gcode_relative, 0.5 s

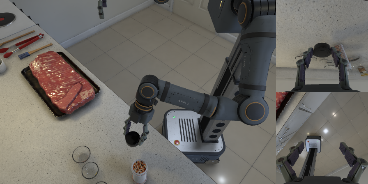R 641 -216 231, 0 0 -100, 0 -100 0, 106. L 455 443 98, 23 32 -92, -82 57 -1, 58. Camera 430 802 817, 2 -63 -78, -100 -2 0

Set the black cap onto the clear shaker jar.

T2 G91 G1 X-20.3 Y52.2 Z53.7 A1.2 B-0.1 C19.0 S50.0
